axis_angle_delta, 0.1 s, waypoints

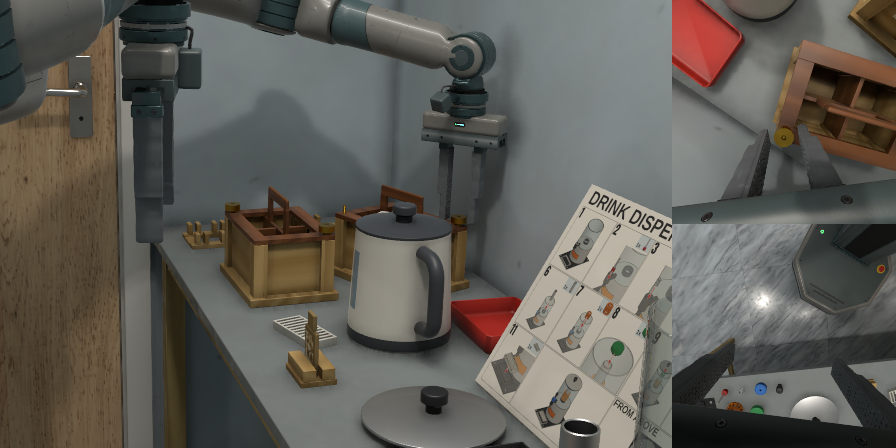R 406 -176 309, 0 0 -100, -35 94 0, 128. L 580 601 127, 0 -1 -100, -98 18 0, 37. Base. Camera 860 -1141 597, -26 93 -27, 96 28 3

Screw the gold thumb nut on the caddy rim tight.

left position: 0.0 0.0 0.1; rotation: 0.01 -0.01 -1.00 28.8; gripper: 0.0
base: 0.0 0.0 0.0
